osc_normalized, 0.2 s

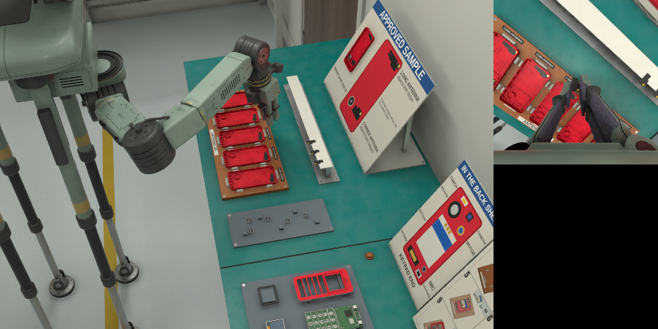R 657 -72 78, 18 14 -97, 63 -78 1, 13. Base. Camera 423 -1399 1203, 9 71 -70, 98 -17 -5

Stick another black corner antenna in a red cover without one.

[-0.116, 0.076, -0.014, -0.048, 0.043, 0.222, 0.94, 0.000, 0.000, 0.000]
